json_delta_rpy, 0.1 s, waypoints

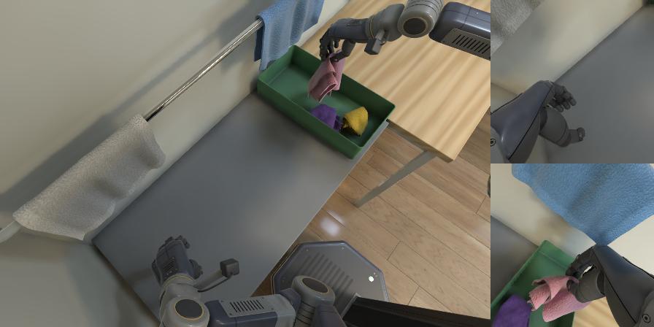R 531 -388 208, 13 6 -99, 99 2 13, 4, tips 11 40 122, 21 58 125, 4 60 125, -12 55 122, -28 56 109. L 451 236 123, -2 -10 -99, -98 18 0, 45, tips 15 -17 124, 21 -77 125, 4 -77 125, -12 -78 122, -28 -79 109. Camera 315 171 775, 28 -28 -92, -74 -67 -3

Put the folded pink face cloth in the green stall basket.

{"right": {"position": {"x": 18.0, "y": -3.4, "z": -25.0}, "rotation": {"roll": -0.2, "pitch": 0.6, "yaw": -0.7}, "grip": 0.00, "thumb": {"thumb_x": 6.1, "thumb_y": 10.0, "thumb_z": -3.5}, "index": {"index_x": -0.3, "index_y": -7.5, "index_z": -3.0}, "middle": {"middle_x": 0.4, "middle_y": -4.6, "middle_z": -1.9}, "ring": {"ring_x": 0.1, "ring_y": 0.6, "ring_z": 0.5}, "little": {"little_x": 0.1, "little_y": 0.9, "little_z": 0.0}}, "left": {"position": {"x": 0.3, "y": 0.5, "z": 1.3}, "thumb": {"thumb_x": 0.1, "thumb_y": 0.5, "thumb_z": 0.0}, "index": {"index_x": 0.0, "index_y": 0.6, "index_z": 0.0}, "middle": {"middle_x": -0.1, "middle_y": -0.4, "middle_z": 0.0}, "ring": {"ring_x": -0.1, "ring_y": -0.7, "ring_z": 0.0}, "little": {"little_x": 0.1, "little_y": -0.4, "little_z": 0.0}}}
